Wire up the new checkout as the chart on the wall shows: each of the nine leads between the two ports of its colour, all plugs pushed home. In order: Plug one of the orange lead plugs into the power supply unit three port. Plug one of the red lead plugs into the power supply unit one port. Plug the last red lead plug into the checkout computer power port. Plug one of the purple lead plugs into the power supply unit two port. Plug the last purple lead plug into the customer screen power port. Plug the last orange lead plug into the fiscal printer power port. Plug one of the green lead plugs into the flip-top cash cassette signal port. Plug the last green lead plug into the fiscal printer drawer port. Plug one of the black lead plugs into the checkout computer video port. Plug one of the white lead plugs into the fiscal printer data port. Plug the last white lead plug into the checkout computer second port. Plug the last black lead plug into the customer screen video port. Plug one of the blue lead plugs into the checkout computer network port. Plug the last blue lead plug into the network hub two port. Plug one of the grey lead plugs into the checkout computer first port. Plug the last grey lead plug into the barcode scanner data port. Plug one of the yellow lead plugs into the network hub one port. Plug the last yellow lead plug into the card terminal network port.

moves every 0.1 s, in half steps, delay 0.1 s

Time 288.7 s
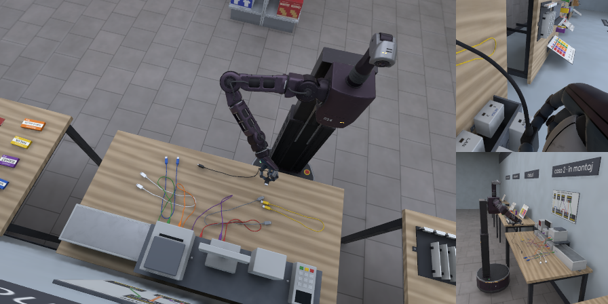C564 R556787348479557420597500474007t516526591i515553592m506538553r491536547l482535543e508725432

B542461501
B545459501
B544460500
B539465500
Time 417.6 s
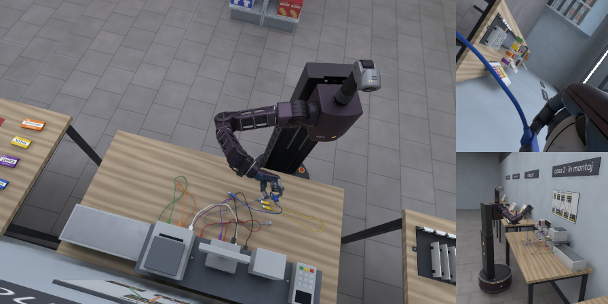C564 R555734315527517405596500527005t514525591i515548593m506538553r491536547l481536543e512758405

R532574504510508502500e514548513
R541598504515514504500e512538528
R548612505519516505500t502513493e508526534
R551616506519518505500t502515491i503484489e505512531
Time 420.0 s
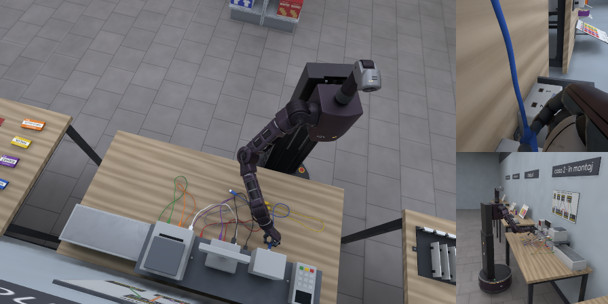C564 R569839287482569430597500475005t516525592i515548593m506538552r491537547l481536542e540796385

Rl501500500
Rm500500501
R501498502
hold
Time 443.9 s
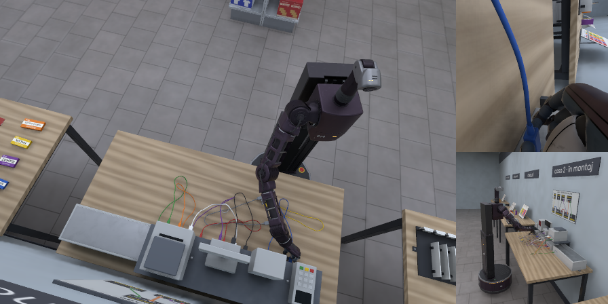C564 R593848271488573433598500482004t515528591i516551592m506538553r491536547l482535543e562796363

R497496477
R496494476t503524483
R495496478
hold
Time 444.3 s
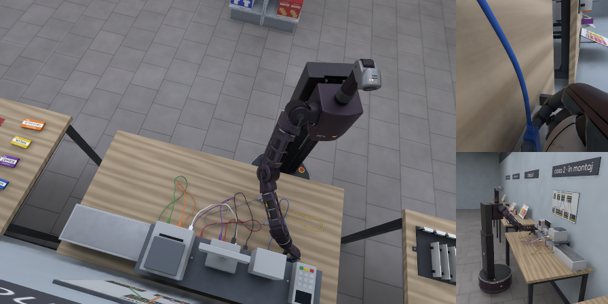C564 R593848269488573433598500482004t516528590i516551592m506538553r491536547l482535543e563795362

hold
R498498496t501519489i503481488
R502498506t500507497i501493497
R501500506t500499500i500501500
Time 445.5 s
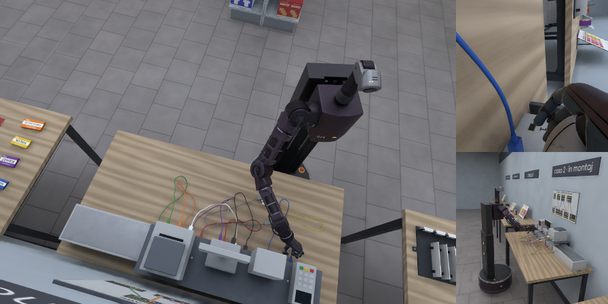C564 R596838283487573433598500482020t514517590i514562592m506536561r492534552l482533547e552798375

R534460625r500500502e474530596
R536472628e483528597
R536478628r500500502l500500501e489522596
R534482620e497518593
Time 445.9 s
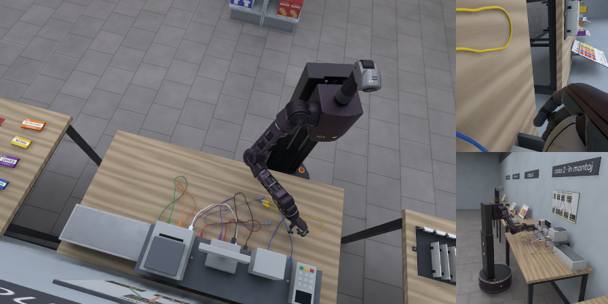C564 R602832305487573432598500482019t514517590i514562591m505536562r492534554l482533549e548804394

R532484608e502514584
R527488587e503510568
R520490566e505506552
R511494536
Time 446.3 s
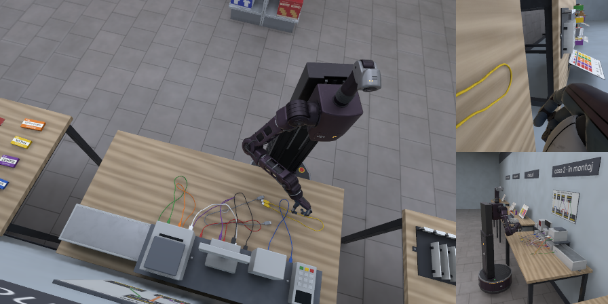C564 R607829325488573432598500482019t514517590i514562591m505536562r492534555l482533550e548806408

hold
hold
hold
hold
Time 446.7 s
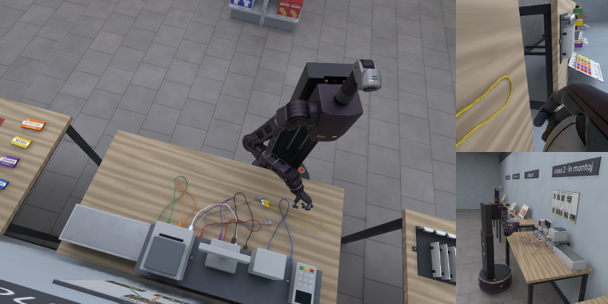C564 R608828328488573432598500482019t514517590i514562591m505536562r492534555l482533550e548806410

hold
R502502499
hold
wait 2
B500497501
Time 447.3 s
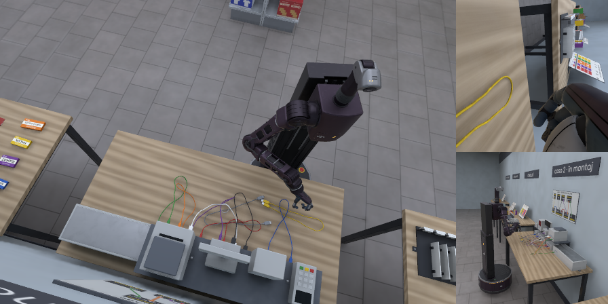C564 R608828328488573432598500482019t514517590i514562591m505536562r492534555l482533550e548806410

B502489503
B504477506
B505465510
R495502498 B506456513
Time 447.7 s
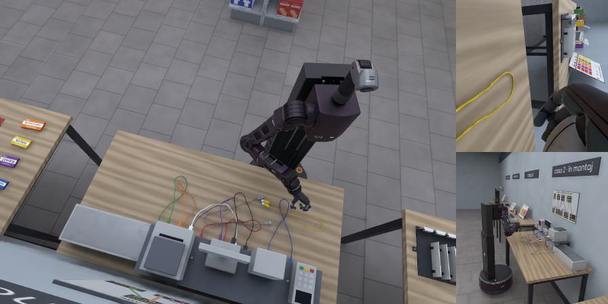C564 R601828326488573432599500483019t514517590i514562591m505536562r492534555l482533550e540806407

B508449514
B509444515
B509443516
B508444516
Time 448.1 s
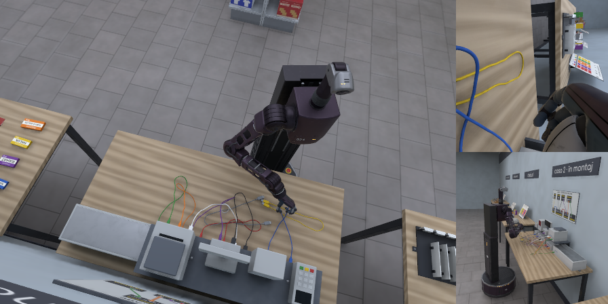C564 R582828321492573432599500488019t514517590i514562591m505536562r492534555l482533550e518806399

B508449515
R504500500 B507455513
B506464510
B504475507
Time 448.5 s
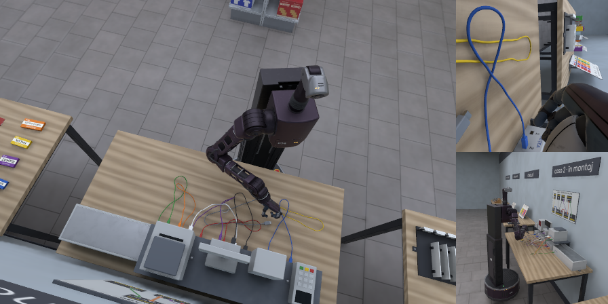C564 R566828316495573432600500492019t514517590i514562591m505536562r492534555l482533550e500806392

B502487504
hold
hold
hold
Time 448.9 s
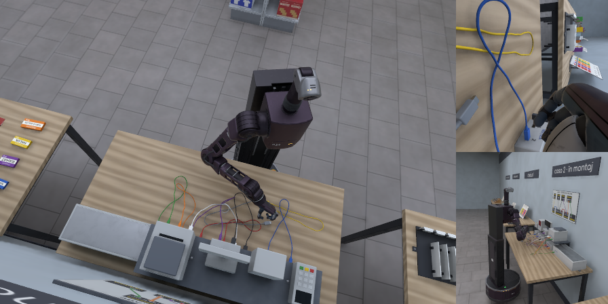C564 R565828316495573432600500492019t514517590i514562591m505536562r492534555l482533550e497806390

hold
R497500499500498500500
R500502500504482500500
R500502500509466500500
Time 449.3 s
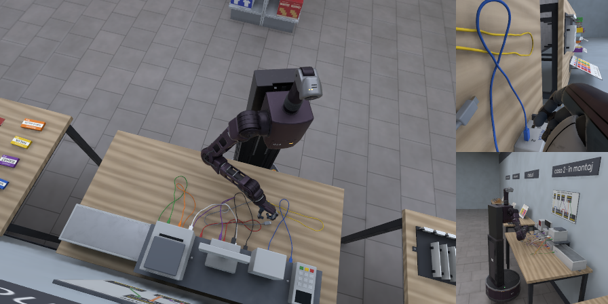C564 R564828316498573432600500497019t514517590i514562591m505536562r492534555l482533550e495805389

R497502499513452501500
R495504498516446502500
R494502496517444504500e461440419
R496502495518444505500
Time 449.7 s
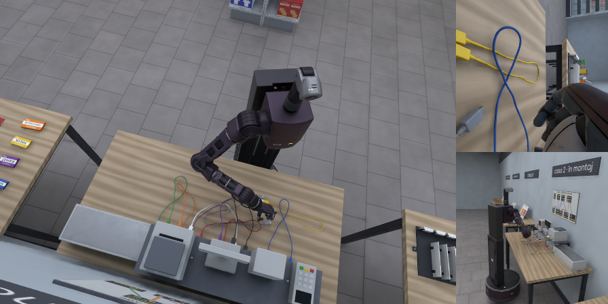C564 R564830316520580444594501535019t514517590i514562591m505536562r492534555l482533550e484793373

R498500496516442506500
R498500496515442509500
R498500496515442509500
R501500497513442510500e531484436
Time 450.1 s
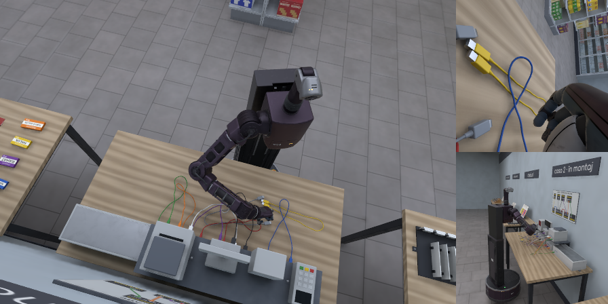C564 R563830316533586461576501565019t514517590i514562591m505536562r492534555l482533550e485788361

R504500498512442512500e533474429
R501500497510444513500e533464425
R501500497509444516500e537460425
R501502497509444516500e542454425
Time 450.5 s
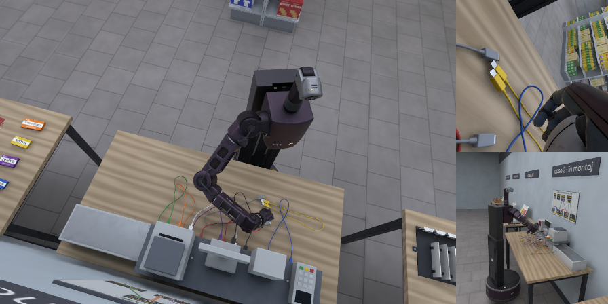C564 R564830316537591481545500589019t514517590i514562591m505536562r492534555l482533550e492782346

R504502498507442517500e544436420
R502502499505444515500e549420418
R502502499501446517500e554414424
R500504500500450515500e560424437
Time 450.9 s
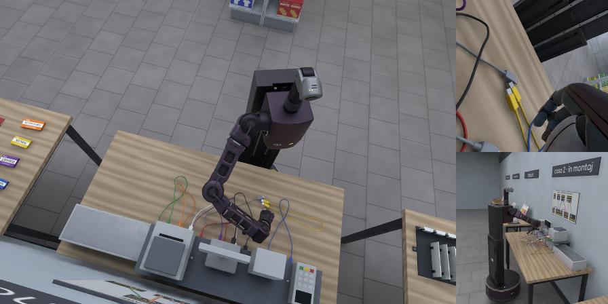C564 R564831316531595498508500600019t514517590i514562591m505536562r492534555l482533550e502768331

R494516502500464511500e546452460
R492524506501480506500e529478481
R492522506
hold
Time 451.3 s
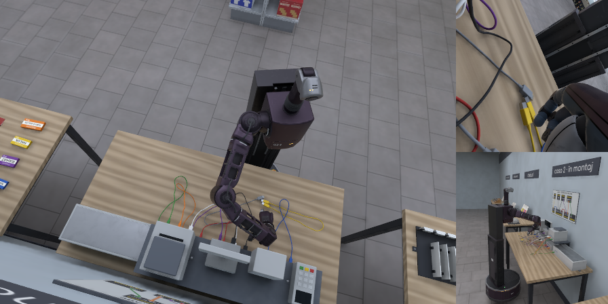C564 R562835316527596503490500600019t514517590i514562591m505536562r492534555l482533550e509762325

hold
hold
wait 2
R502498504
hold
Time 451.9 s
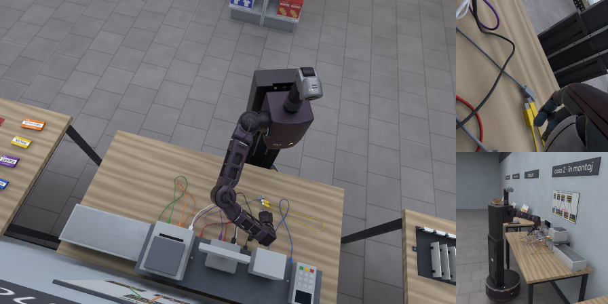C564 R562835316526596503491500600019t514517590i514562591m505536562r492534555l482533550e509762326

R502498504
hold
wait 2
R509524500499498503500e521500493
R518550501499496503500e543506488
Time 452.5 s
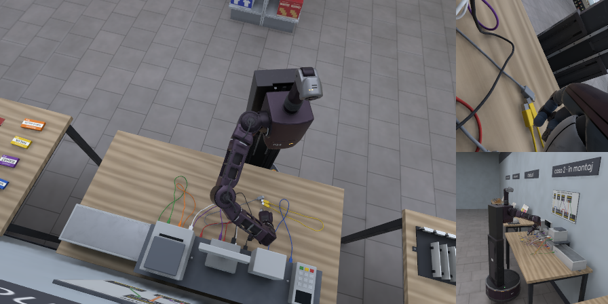C564 R562837316526597503490500600019t514517590i514562591m505536562r492534555l482533550e510762325

R522566501499494503500e556516489
R522566501498494501500e551530497
R519560503e545536502
R514548503e532534508
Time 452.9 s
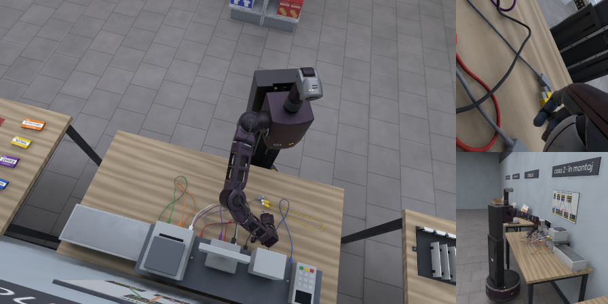C564 R566850316525597503487500599019t514517590i514562591m505536562r492534555l482533550e520767324

R508526503
hold
hold
R501498502500498500500
hold
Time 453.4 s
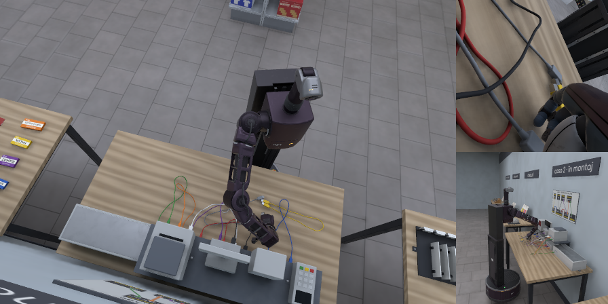C564 R567853317525597503487500599019t514517590i514562591m505536562r492534555l482533550e522770325

hold
R503500501
hold
hold
Rt500505500i500495500
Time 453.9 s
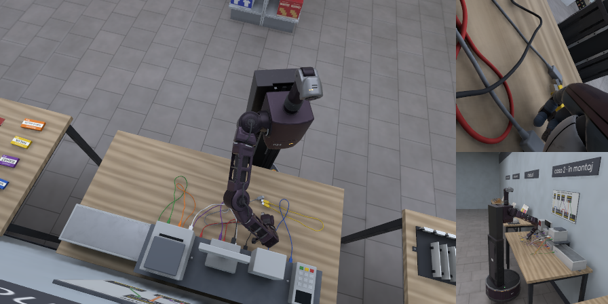C564 R567853316525597503486500599019t514517590i514562591m505536562r492534555l482533550e523770325

hold
hold
Ri500495500
Rt500501500
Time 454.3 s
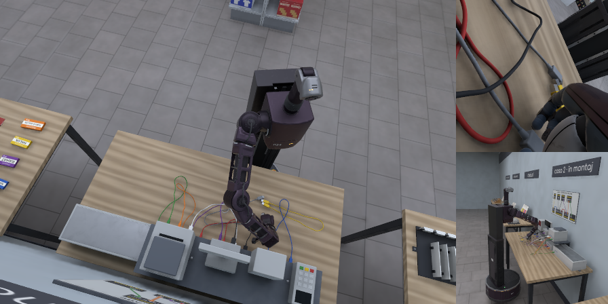C564 R567853317525597503486500599012t514522590i514556591m505536562r492534555l482533550e523770325

Rt500498500i501495500
Rt500496500i501495500
Ri501495500
Ri501495500
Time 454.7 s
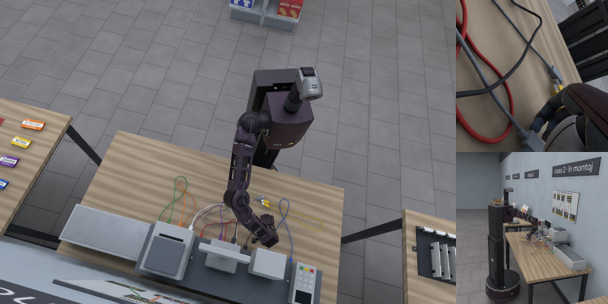C564 R567853317525597503486500599012t514519590i515551591m506536562r492534555l482533550e523770325

Ri500495500
Ri500495500
Ri500495500
Rt500501500i500499500
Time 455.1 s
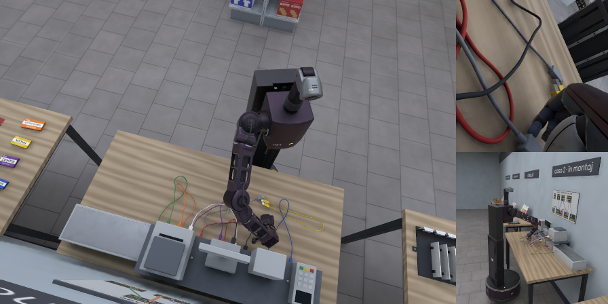C564 R567853317525597503486500599010t514518590i516546592m506536562r492534555l482533550e523770325

Rt500504499i500498498m500500499
Rt500507498i501496496m500500498r500500497l500500498
Rt500507498i501494496m500500497l501500498
hold
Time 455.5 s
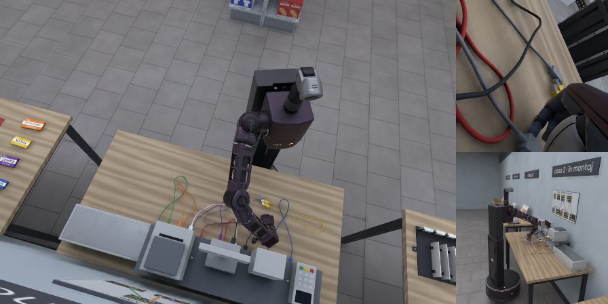C564 R567853316525597503486500599008t514522591i515547592m506536560r492534553l482533548e523770325

Rt500505498i502492496m500500497r500500498l501501498
R502500504499512498500r500500498
R500500504500532491500m500500497r500500498l500500498
R497500508500552485500
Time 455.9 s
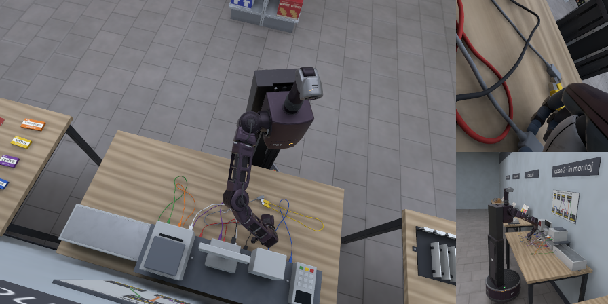C564 R567853317529596500499500600006t514523591i517548592m506536557r492534551l482533546e519770326

R495502509498566479500i500491495m500500497r500500498l500500498e411506530
R496502506494578476500e401504538
R497502503490584476500
R497500499487588475500m500501498r500501498l500501499
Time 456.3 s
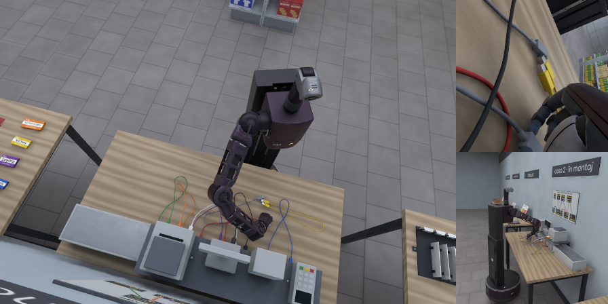C564 R567853317537591481543501590006t514523591i516548592m506536554r492534549l482533545e501771333

R499500494483588477500
R504502489480582478500e445506543
R510502487477576482500
R510502489481556486500r500501499l500501499
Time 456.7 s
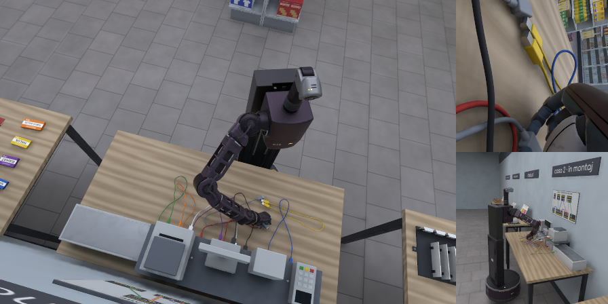C564 R567853314530582450585501553007t514523591i516548592m506537553r492535548l482534544e490771340

R508500492488530492500
hold
hold
hold
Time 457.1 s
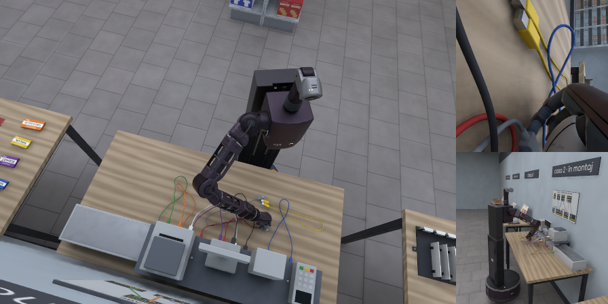C564 R567852313525578443591500541007t514523591i516548592m506537553r492536547l482535543e490770339

R504502500492508497500t501503499i501492496
R506502499486516493500t500501499i500497499
R507502501483514492500t500499500i500501500
R504502500484506494500t500497500i500503500
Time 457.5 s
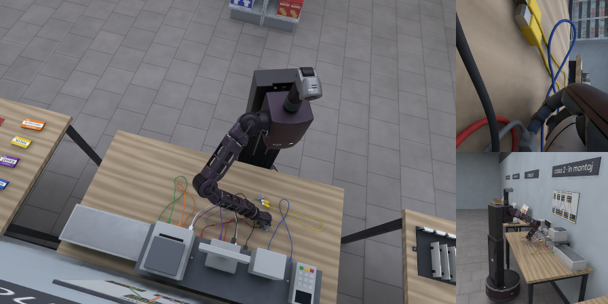C564 R568852312524573436594500534008t514522592i516548593m506537553r492536547l482535543e490772341

R503502501
hold
hold
hold
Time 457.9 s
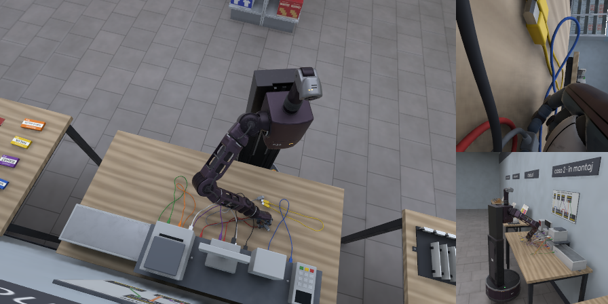C564 R568853312524570433594500534011t514520592i517550592m506537553r492536547l482535543e489774342

hold
Rt500506499i499495500m500499510r500498508l501498507
hold
Rt500503499i499499499
Rt501510495i502491493m500501501r500500502l500500501
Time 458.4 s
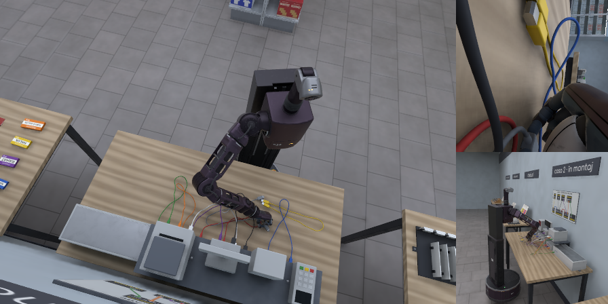C564 R568853312524570433594500534008t514522592i515549593m506536562r492534554l482533549e489774342

Rt502519490i504483486m500500497r500500498l500500498
Rt501516492i503484489
Rt500511495i502486491m500500497
Rt500509496i502487492m500500497r500500498l501500498
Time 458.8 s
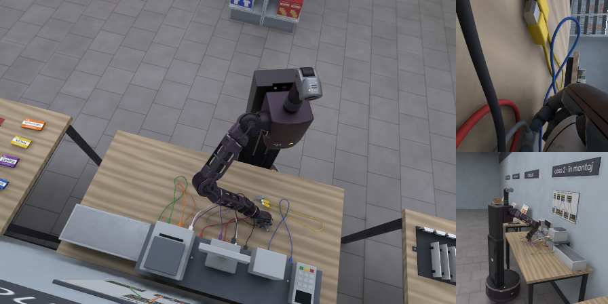C564 R568853312525570433594500534006t515524590i516550592m506536559r492533553l482533548e489774342

R502488499r500500498
R502464499498502501500m500500497r500500498l500500498
R500448496498506501500
R499446494498508501500m500500497r500500498l500500498
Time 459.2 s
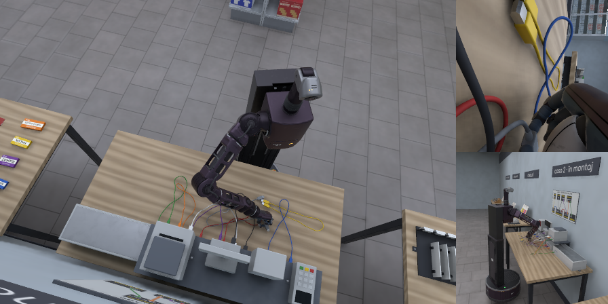C564 R568846311523569432595500532006t515525590i516550592m506537556r492533550l482533545e489769339

R496454486500512500500
R492464482500518500500
R489472474500526500500i502487491m500501499r499501498l500501499
R487478471500530500500
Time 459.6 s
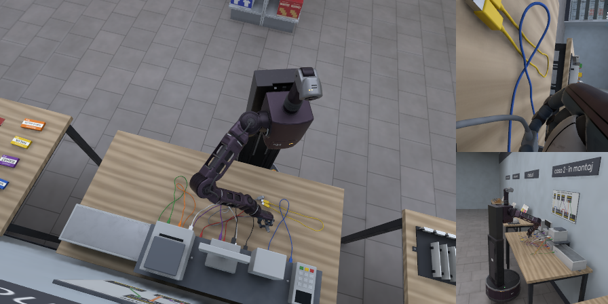C564 R566839308515569429598500521006t515525591i516550592m506537554r492533549l482533544e489762337

R485484465500532500500
R482488462500532500500
R481492460500532500500
R478496455498534501500
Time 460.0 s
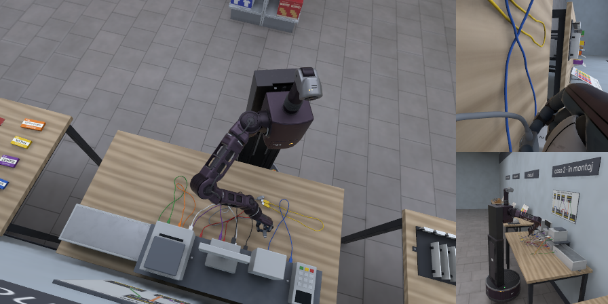C564 R561837300500570428600500499006t515524591i515550592m506537553r491534548l482534544e490760335

R478502453498534501500
R478508455500530500500
R482508464500524500500t499509496m500500499r500501499l500501499
R487504475500516500500
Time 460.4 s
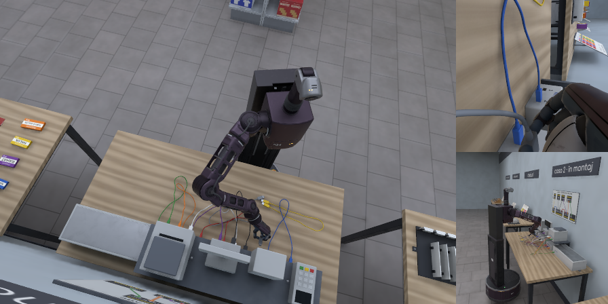C564 R556838291485569430598500479007t515524591i515550592m506537553r491534548l482534543e492761334

R494502487498510501500
R498500496i503486490r500501500
hold
hold
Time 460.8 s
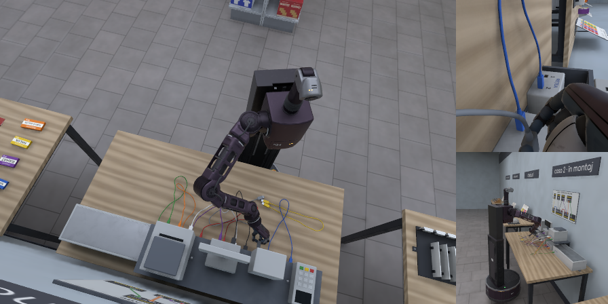C564 R555838289482569430597500474006t515525591i516550592m506537552r492535547l482535543e492761333

R499516498502500499500
R498532494
R496542491501502497500
R496540486
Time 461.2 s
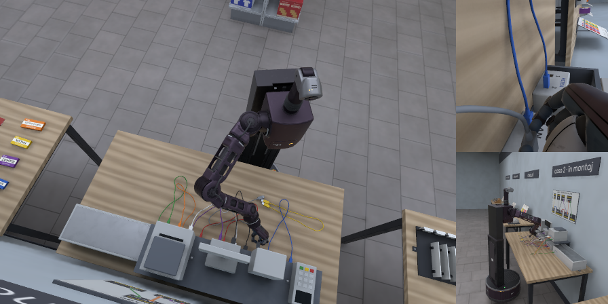C564 R554844288482570431597499474006t515525591i516549592m506537552r492536547l482535543e494764334

R497530482499502498500t498508496
R496516480
R495504485
R498500490
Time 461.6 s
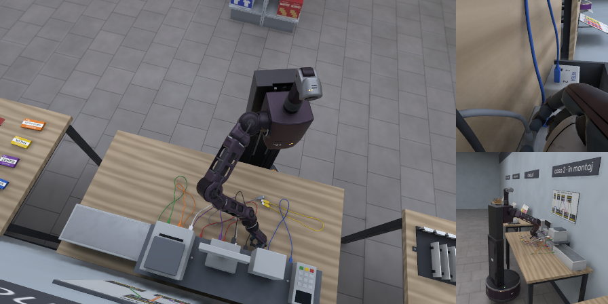C564 R553848284482570431596498473006t514525591i516550592m506537552r492536547l482535543e495768334

R500498491
R501498493
R499498494
R497498493t500511495i503484488
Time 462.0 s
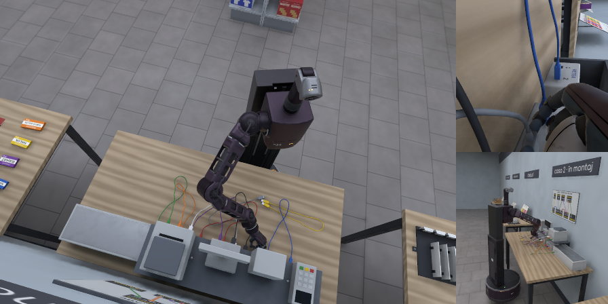C564 R553848283482570431596498473006t514525591i516549592m506537552r492536547l482535543e496767334

R496498491t500513494i503482486
R495498489t501516492i504480484
Rt501518491i505479482
Rt502521489i505477480
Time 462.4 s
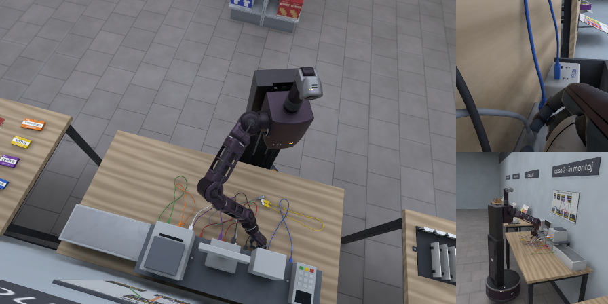C564 R553848283482570431596498474006t514524591i516549592m506537552r492536547l482535543e496767334

Rt502522488i506477479
R496498491500502500500
Ri505477479
hold
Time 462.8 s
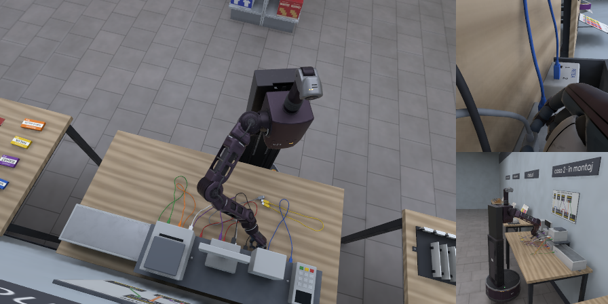C564 R553848283483570431596498473006t514524591i515549592m506537552r492536547l482535543e495767334

R494500492
R494500487
R493498483
R491498480
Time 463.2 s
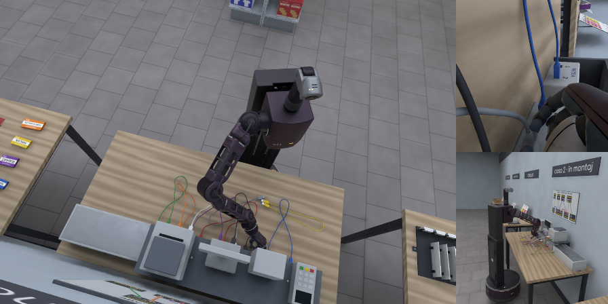C564 R553848282483571431596498474006t514524591i516549591m506537552r492536547l482535543e496767334

R490498478
R490498478
hold
hold
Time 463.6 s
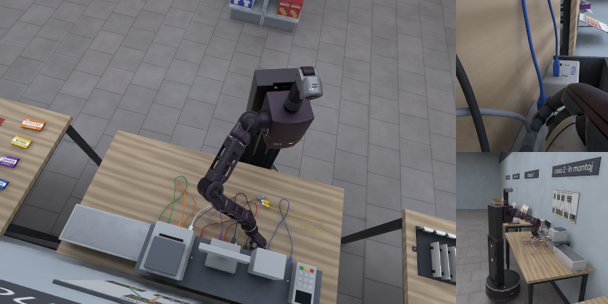C564 R553848281483571431596498474006t515524591i516549591m506537552r492536547l482535543e496767334

R498500496t500518491i503480485
R502500506t500507497i501491495
R503500507t500499500i500501500
Rt500497500i500503499
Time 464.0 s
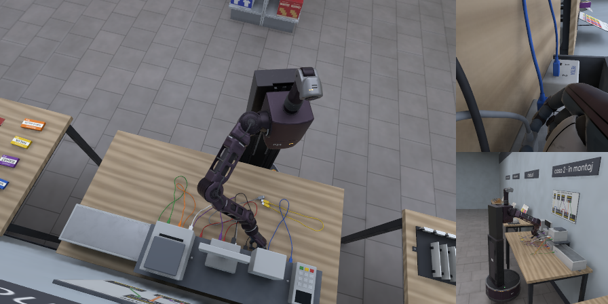C564 R553848282482570431596498473007t514524591i516550592m506537552r492536547l482535543e496767334

Rt500494500i500505499
R505494507t498486500i498518499m500499504r500498502l500499501
R508478523m500499505r500498505l500498505
R511460541t498492499i497512500m500500506r500498505l500499503
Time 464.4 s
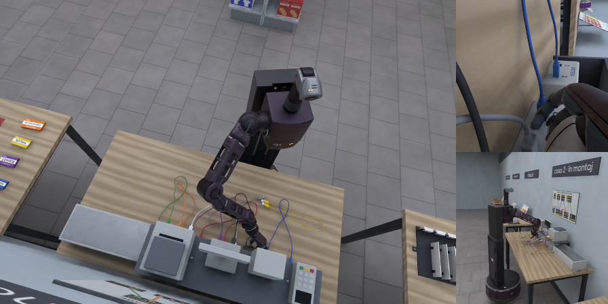C564 R553846283482570431596498473025t513513591i515564591m506536555r492534549l482534544e495766334

R513448551t500498499m500500505r500500503l500499502
R515444555m499500505r500500502l501499502
R515444555r500500502l501499503e477476508
R515446555
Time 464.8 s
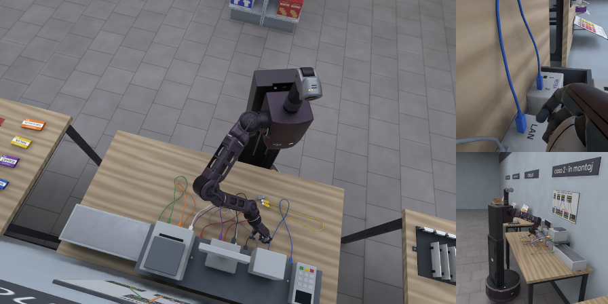C564 R556835294482570431596498473029t513511590i513568591m505536561r492534553l482533548e491760334

R515446555m500500501r500500502
R517446554l500500501
R516448552l500500501
R513456545r500500501
